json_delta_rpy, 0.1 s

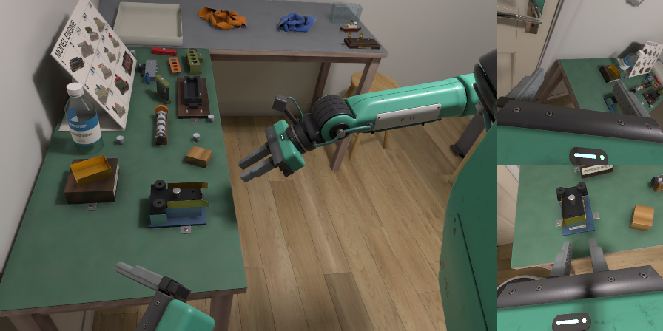R 397 -398 839, 71 28 -65, 37 -93 0, 28. L 470 28 985, 86 -31 -40, -17 -92 35, 110. Base. Camera 318 155 1379, 10 -72 -69, -97 -23 10

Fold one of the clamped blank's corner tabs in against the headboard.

{"right": {"position": {"x": 12.1, "y": -3.5, "z": -11.9}, "rotation": {"roll": 0.2, "pitch": -1.3, "yaw": 0.0}, "grip": 0.11}}
